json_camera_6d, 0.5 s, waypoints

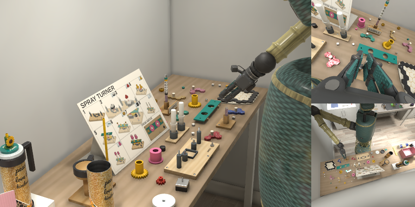R 308 -34 1940, -60 57 56, 40 -39 83, 13. Base. Camera 926, -3 -91 -41
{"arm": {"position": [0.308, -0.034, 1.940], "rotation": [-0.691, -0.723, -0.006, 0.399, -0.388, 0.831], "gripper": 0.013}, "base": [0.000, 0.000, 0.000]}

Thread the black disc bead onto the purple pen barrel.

{"arm": {"position": [0.309, -0.009, 1.952], "rotation": [-0.690, -0.724, -0.006, 0.398, -0.387, 0.832], "gripper": 0.032}, "base": [0.000, 0.000, 0.000]}
